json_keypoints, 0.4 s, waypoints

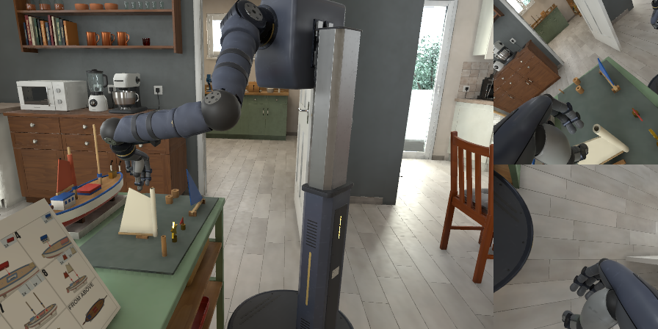R 88 -339 577, -56 -15 -81, 83 -6 -56, 31, tips 15 24 124, 21 70 125, 4 70 125, -12 70 122, -28 73 110. L 266 470 937, 4 -5 -100, -64 77 -7, 22, tips 15 -28 125, 24 -65 125, 6 -65 126, -10 -40 66, -21 -39 60. Base. Camera -662 956 1286, 67 -69 -27, -72 -70 1
{"right": {"points": [155.5, -320.4, 674.3, 67.2, -337.5, 590.8, 109.2, -340.4, 562.4], "thumb": [15.1, 24.0, 124.0], "index": [20.9, 69.6, 125.1], "middle": [4.1, 69.9, 124.8], "ring": [-12.4, 70.4, 121.7], "little": [-27.7, 72.7, 109.6]}, "left": {"points": [261.2, 476.0, 1056.4, 253.1, 485.9, 935.2, 279.9, 453.7, 938.1], "thumb": [14.6, -28.0, 124.8], "index": [24.2, -64.9, 124.9], "middle": [5.9, -65.2, 125.7], "ring": [-9.8, -40.2, 65.9], "little": [-21.1, -38.6, 59.6]}, "base": [0.0, 0.0, 0.000]}

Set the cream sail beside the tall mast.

{"right": {"points": [155.7, -320.4, 674.2, 67.2, -337.4, 590.9, 109.5, -340.4, 562.3], "thumb": [15.2, 23.7, 124.0], "index": [20.9, 69.7, 125.1], "middle": [4.1, 70.0, 124.9], "ring": [-12.5, 71.2, 121.7], "little": [-27.5, 72.7, 109.6]}, "left": {"points": [261.7, 476.6, 1014.4, 253.6, 486.6, 893.2, 280.2, 454.2, 896.1], "thumb": [14.7, -28.1, 124.8], "ring": [-9.8, -40.0, 65.8], "little": [-20.7, -38.6, 59.1]}}
